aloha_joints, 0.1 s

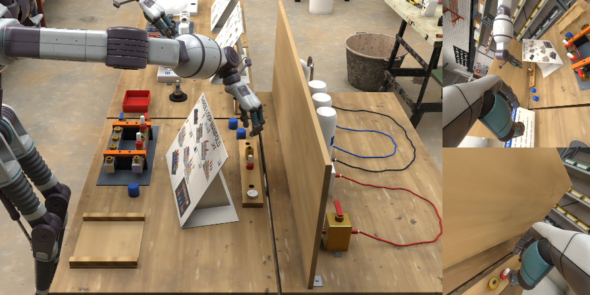R joints 107 17 -119 72 65 -80 124, 870 -109 185, 9 1 -100, 51 -86 3, 39, tips 21 28 153, 30 87 154, 6 88 155. L joints 84 93 -76 132 76 -35 -19, 547 367 340, 45 13 -89, -54 83 -15, 36, tips 21 -30 153, 30 -86 154, 6 -86 154. Torso joints 543. Base. Camera 731 -1712 1185, 2 83 -56, 100 -2 1
[1.472, 1.632, -1.330, 2.301, 1.327, -0.610, -0.334, 0.30, 0.021, -0.030, 0.153, 0.030, -0.086, 0.154, 0.006, -0.086, 0.154, 1.870, 0.290, -2.069, 1.256, 1.139, -1.399, 2.167, 0.33, 0.021, 0.028, 0.153, 0.030, 0.087, 0.154, 0.006, 0.088, 0.155, 0.543, 0.000, 0.000, 0.000]

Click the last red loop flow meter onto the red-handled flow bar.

[1.472, 1.633, -1.330, 2.302, 1.328, -0.608, -0.335, 0.30, 0.021, -0.030, 0.153, 0.030, -0.086, 0.154, 0.006, -0.087, 0.154, 1.816, 0.272, -2.075, 1.163, 1.169, -1.375, 2.086, 0.33, 0.021, 0.028, 0.153, 0.030, 0.087, 0.154, 0.006, 0.087, 0.154, 0.543, 0.000, 0.000, 0.000]
